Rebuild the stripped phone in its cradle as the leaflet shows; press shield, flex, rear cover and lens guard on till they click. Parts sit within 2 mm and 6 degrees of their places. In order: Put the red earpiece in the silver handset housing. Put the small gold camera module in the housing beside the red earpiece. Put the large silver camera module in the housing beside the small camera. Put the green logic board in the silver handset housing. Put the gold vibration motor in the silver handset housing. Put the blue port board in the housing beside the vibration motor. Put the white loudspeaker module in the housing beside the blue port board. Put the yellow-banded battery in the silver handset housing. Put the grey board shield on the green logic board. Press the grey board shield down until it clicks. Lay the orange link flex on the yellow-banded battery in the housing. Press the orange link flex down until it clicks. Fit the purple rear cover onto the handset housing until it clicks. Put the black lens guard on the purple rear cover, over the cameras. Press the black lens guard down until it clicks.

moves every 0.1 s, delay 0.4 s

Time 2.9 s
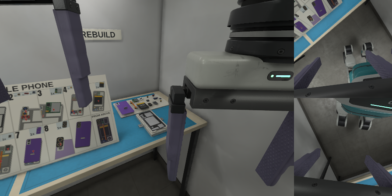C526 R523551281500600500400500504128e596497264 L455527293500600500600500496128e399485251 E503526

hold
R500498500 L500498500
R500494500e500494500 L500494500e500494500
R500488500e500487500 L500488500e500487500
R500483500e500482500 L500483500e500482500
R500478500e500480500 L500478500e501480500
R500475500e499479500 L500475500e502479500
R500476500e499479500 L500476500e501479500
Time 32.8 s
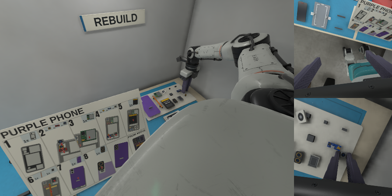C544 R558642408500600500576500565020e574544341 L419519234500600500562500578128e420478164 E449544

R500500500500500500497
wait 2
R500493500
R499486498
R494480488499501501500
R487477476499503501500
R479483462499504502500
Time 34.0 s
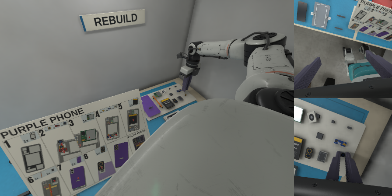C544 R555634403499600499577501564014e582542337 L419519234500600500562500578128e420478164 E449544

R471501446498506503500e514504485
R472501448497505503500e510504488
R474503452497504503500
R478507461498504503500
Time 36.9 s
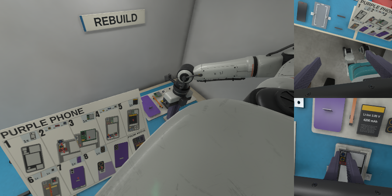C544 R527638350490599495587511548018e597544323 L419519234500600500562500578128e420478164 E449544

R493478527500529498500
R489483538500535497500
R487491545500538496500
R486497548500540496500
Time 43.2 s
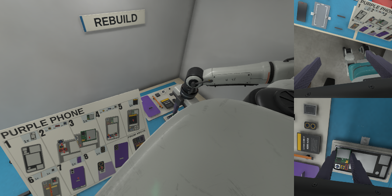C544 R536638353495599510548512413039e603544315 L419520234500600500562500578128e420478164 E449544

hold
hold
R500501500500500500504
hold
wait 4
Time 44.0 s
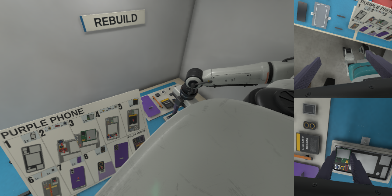C544 R536639353495599510548512413039e603544315 L419520234500600500562500578128e420478164 E449544

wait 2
R501494500
R501487502
R504478509
R509473519499501499472e503505495
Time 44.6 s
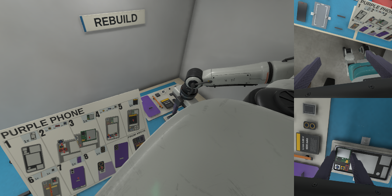C544 R536639353494599510548512413043e603544316 L419520234500600500562500578128e419478164 E449544

R516478533498501499500
R522486545497500499500
R525494550497500498500
R525498551498501498500
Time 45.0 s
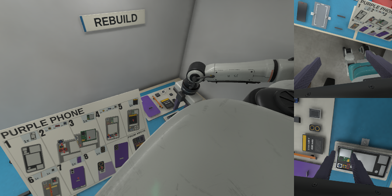C544 R538631356495599510548512413043e604544314 L419520234500600500562500578128e420478164 E449544

R524500548498501498500e483500522
R522500545498501498500e481502522
R518500538499501498500e483498519
R515501529499500498500
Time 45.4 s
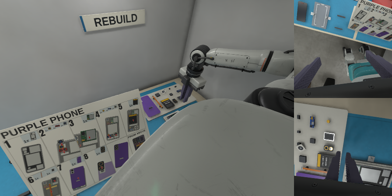C544 R547626375497600505547506412015e601544317 L419520234500600500562500578128e419478164 E449544

R511501520499500498500
R506500513499501499500
R503500506
hold
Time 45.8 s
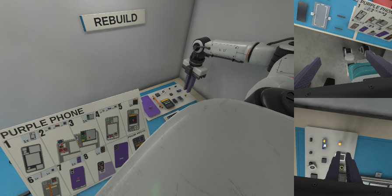C544 R556626393498600502546502411015e593544327 L419519234500600500562500578128e420478164 E449544

hold
hold
hold
R500501500500489500500
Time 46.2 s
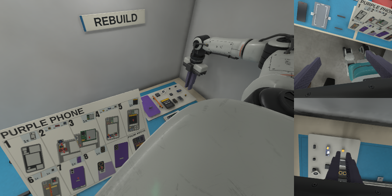C544 R558626398499600500546500411015e589543331 L419519234500600500562500578128e420478164 E449544

R500501500501478500500
R500502501501471501500
R501503500501467501500
R501504500501463502500
R500505501501459502500
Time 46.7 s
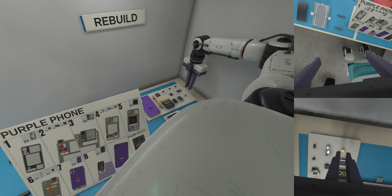C544 R558626398500600500556501417015e589543331 L419519234500600500562500578128e420478164 E449544

R501506501501456502500
R500507500501454503500
R501508500500452503500
R501509501500451502500
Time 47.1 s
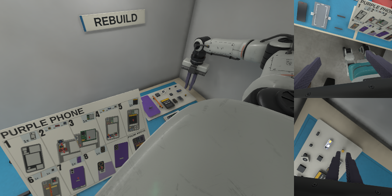C544 R558627398497600501586503449015e590542331 L419519234500600500562500578128e420478164 E449544

R500509501499451503500
R501508501499451502500
R500508501499452502500
R500507500498453502500
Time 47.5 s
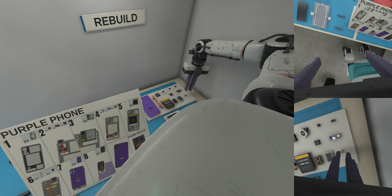C544 R559630399493600499598507516015e588542332 L419519234500600500562500578128e420478164 E449544

R501507500498455501500
R500507500498457501500e483499510 Le500500500
R500506500498461500500
R500504501498465500500
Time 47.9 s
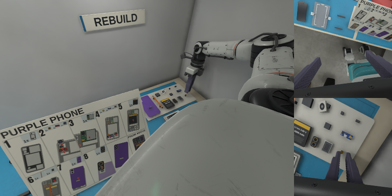C544 R559634399493599492562511578015e583543336 L419519234500600500562500578128e420478164 E449544

R502506498498469499500
R501505499499474500500
R501504499499485500500
R500504499
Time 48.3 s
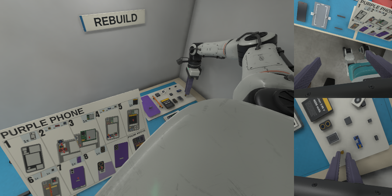C544 R559637399500599486496514599015e574543341 L419519234500600500562500578128e420478164 E449544

R499504500
R500503500
R500503500
hold
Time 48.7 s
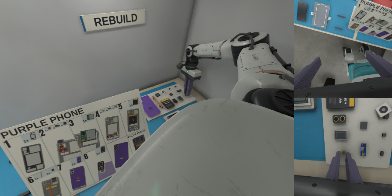C544 R559639399505599484466516593015e573543342 L419519234500600500562500578128e420478164 E449544

R500502500
hold
hold
R500501499
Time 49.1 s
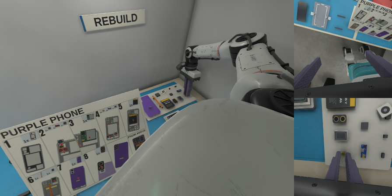C544 R559641398505599484466517593015e572544342 L419519234500600500562500578128e420478164 E449544

hold
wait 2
R501496500
R501490500
R499481500
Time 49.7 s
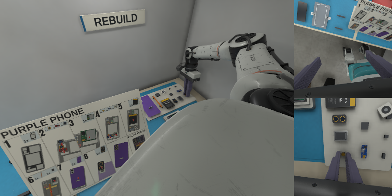C544 R559641398505599485466516593015e572544342 L419519234500600500562500578128e420478164 E449544

R499474500502498501500
R500474500508490504500
R499477500514483506500
R497484500511488505500
R497490500
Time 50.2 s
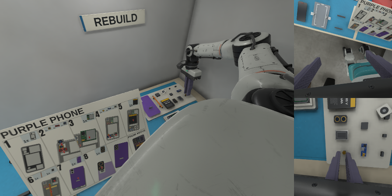C544 R559637398505599484466516593015e574543341 L419519234500600500562500578128e420478164 E449544

R497496500500499500500
hold
hold
hold
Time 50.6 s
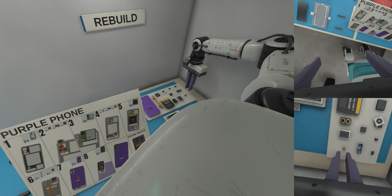C544 R559627398500600500450500587015e589543332 L419519234500600500562500578128e419478164 E449544

hold
R500506501
R500513500500499500500
R500520500500498500500
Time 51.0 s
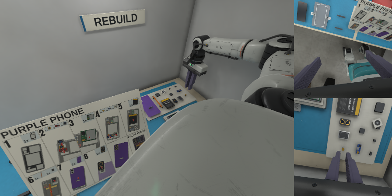C544 R558626398500600500450500586015e589543331 L419519234500600500562500578128e420478164 E449544

R500523500500498500500
R501522500500498500500
R500518500500498500500
R499512500
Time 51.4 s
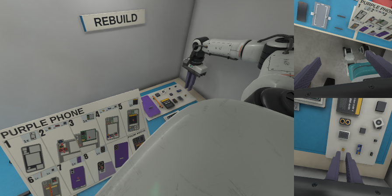C544 R558629398500600500449500586015e588543332 L419519234500600500562500578128e420478164 E449544

R500507500
R500503500
hold
hold
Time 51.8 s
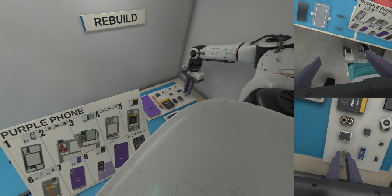C544 R558638398500600500446500584015e585543334 L419519234500600500562500578128e420478164 E449544

R500500500500500500493
hold
hold
hold
hold
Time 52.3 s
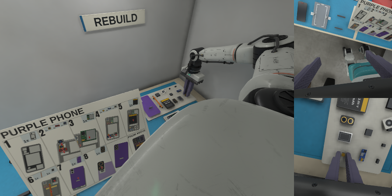C544 R558640398500600500446500584015e585543335 L419519234500600500562500578128e420478164 E449544

hold
R500492499
R499485495
R495482479
R491483462500501500500e528506473
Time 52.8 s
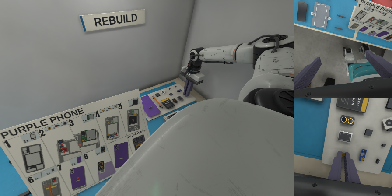C544 R558640398500600500446500584009e585543335 L419519234500600500562500578128e420478164 E449544

R489488449e530508469
R486496441499501500500e527507468
R486500438499502500500e523505469
R485500437
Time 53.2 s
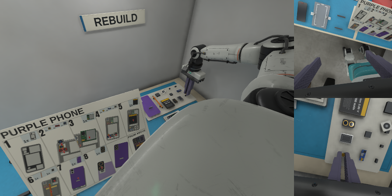C544 R557635394500600500446500584009e590543331 L419519234500600500562500578128e420478164 E449544

R485500436498502500500
R486501437e513500477
R486502439499501500500e511502478
R487503441499502500500
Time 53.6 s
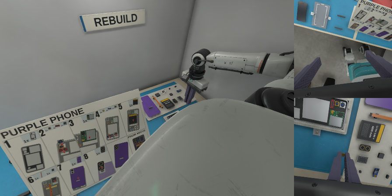C544 R552632370501600501448500585009e602546317 L419520234500600500562500578128e420478164 E449544

R489506450
R491510462498501500500
R495512478e499500502
R498511490499501500500e498503503
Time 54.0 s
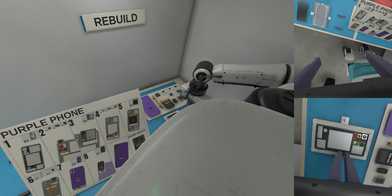C544 R545632339501600501450500587009e609545304 L419519234500600500562500578128e420478164 E449544

R499507497
hold
hold
hold
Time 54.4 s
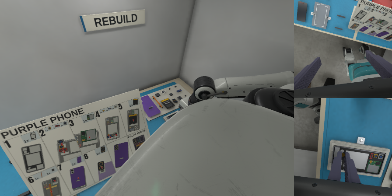C544 R542635326502600500452501588009e609545304 L419520234500600500562500578128e420478164 E449544

hold
R500502500499500501500
R499504500499500502500
R499504500
R500503500
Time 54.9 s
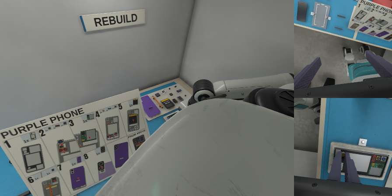C544 R542637325501600499452501588009e609545304 L419519234500600500562500578128e420478164 E449544

R500503500
hold
hold
hold
